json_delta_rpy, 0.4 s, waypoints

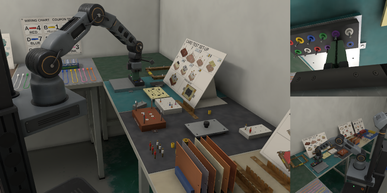R 599 43 60, 0 1 -100, -44 -90 0, 2. Base. Camera -333 -1030 557, 63 67 -40, 73 -69 -1

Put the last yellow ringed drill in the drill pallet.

{"arm": {"position": {"x": 0.0, "y": 0.1, "z": -1.1}, "rotation": {"roll": 0.1, "pitch": -0.1, "yaw": -0.4}, "grip": 0.16}, "base": {"forward": 0.4, "left": 0.0, "turn_left": 0.0}}
